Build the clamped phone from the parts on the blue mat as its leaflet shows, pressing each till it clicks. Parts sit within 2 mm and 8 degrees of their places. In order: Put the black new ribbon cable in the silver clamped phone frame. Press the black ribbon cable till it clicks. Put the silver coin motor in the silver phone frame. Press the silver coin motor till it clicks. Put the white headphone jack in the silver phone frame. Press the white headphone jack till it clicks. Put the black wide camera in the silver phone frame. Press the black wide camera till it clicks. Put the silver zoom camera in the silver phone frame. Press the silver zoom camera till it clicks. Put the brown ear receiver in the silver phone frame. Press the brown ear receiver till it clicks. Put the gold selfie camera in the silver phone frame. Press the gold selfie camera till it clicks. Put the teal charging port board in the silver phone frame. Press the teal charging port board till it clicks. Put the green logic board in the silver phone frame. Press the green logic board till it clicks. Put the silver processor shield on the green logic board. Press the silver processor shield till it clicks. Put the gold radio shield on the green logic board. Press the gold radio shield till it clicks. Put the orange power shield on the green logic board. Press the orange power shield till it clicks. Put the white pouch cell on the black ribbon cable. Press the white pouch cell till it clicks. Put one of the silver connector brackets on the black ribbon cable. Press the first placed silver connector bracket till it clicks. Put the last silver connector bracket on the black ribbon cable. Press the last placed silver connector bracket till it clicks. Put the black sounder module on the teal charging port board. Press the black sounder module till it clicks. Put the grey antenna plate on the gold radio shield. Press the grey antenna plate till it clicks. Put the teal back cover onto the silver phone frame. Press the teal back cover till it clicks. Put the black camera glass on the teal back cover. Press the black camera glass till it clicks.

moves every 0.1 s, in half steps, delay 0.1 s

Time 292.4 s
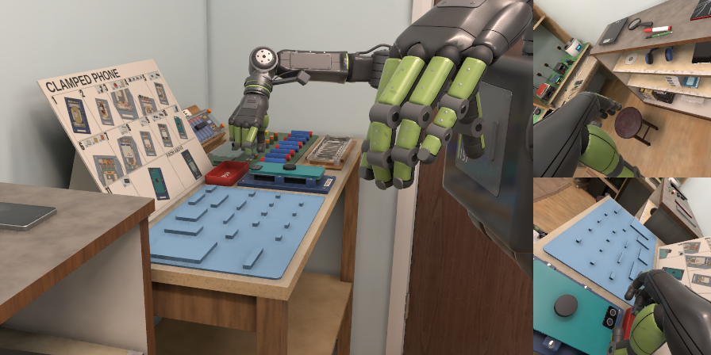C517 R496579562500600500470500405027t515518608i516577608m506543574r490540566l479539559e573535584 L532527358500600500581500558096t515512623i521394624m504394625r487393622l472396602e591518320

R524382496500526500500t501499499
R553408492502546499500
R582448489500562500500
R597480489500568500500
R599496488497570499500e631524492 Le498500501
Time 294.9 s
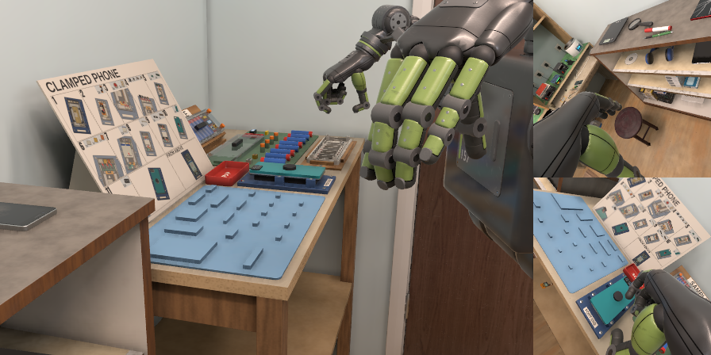C517 R543556556500600500402500483030t516516607i516578608m506543574r490540566l479539559e631542576 L533527358500600501581500558096t515512623i521394624m504394625r487393622l472396602e591518320

done
